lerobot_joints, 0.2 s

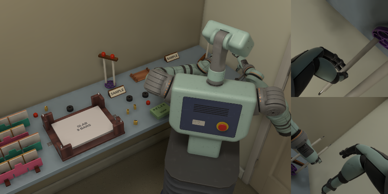R joints 25 31 -20 117 16 -38 35, 560 -120 160, 73 29 -62, 54 31 78, 81, tips 13 -10 103, 18 89 104, 3 90 105. L joints 61 21 -61 68 -44 -30 29, 695 -12 114, 99 13 2, -13 99 -2, 8, tips 12 -26 104, 20 -47 105, 5 -47 105. Torso joints 251. Base. Camera -1029 54 1221, 74 16 -66, 22 -98 0
{"right_j1.pos": 24.6, "right_j2.pos": 30.9, "right_j3.pos": -20.5, "right_j4.pos": 117.3, "right_j5.pos": 16.5, "right_j6.pos": -38.2, "right_j7.pos": 34.5, "right_grip.pos": 100, "right_thumb_x.pos": 12.6, "right_thumb_y.pos": -10.3, "right_thumb_z.pos": 103.3, "right_index_x.pos": 17.8, "right_index_y.pos": 89.0, "right_index_z.pos": 104.3, "right_middle_x.pos": 3.4, "right_middle_y.pos": 89.6, "right_middle_z.pos": 105.3, "left_j1.pos": 61.3, "left_j2.pos": 21.4, "left_j3.pos": -61.3, "left_j4.pos": 67.5, "left_j5.pos": -44.4, "left_j6.pos": -29.8, "left_j7.pos": 29.0, "left_grip.pos": 10, "left_thumb_x.pos": 12.3, "left_thumb_y.pos": -26.1, "left_thumb_z.pos": 104.0, "left_index_x.pos": 20.3, "left_index_y.pos": -46.7, "left_index_z.pos": 105.3, "left_middle_x.pos": 5.4, "left_middle_y.pos": -47.3, "left_middle_z.pos": 105.2, "t1.pos": 251.2, "forward.pos": 0.0, "left.pos": 0.0, "turn_left.pos": 0.0}

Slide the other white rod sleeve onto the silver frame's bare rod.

{"right_j1.pos": 24.6, "right_j2.pos": 30.9, "right_j3.pos": -20.5, "right_j4.pos": 117.3, "right_j5.pos": 16.5, "right_j6.pos": -38.1, "right_j7.pos": 34.5, "right_grip.pos": 100, "right_thumb_x.pos": 12.6, "right_thumb_y.pos": -10.3, "right_thumb_z.pos": 103.3, "right_index_x.pos": 17.8, "right_index_y.pos": 89.0, "right_index_z.pos": 104.3, "right_middle_x.pos": 3.4, "right_middle_y.pos": 89.6, "right_middle_z.pos": 105.3, "left_j1.pos": 61.2, "left_j2.pos": 21.4, "left_j3.pos": -61.3, "left_j4.pos": 67.5, "left_j5.pos": -44.5, "left_j6.pos": -29.8, "left_j7.pos": 29.0, "left_grip.pos": 0, "left_thumb_x.pos": 12.2, "left_thumb_y.pos": -28.7, "left_thumb_z.pos": 103.5, "left_index_x.pos": 20.3, "left_index_y.pos": -45.7, "left_index_z.pos": 105.3, "left_middle_x.pos": 5.4, "left_middle_y.pos": -46.3, "left_middle_z.pos": 104.7, "t1.pos": 251.2, "forward.pos": -0.1, "left.pos": 0.1, "turn_left.pos": 0.0}
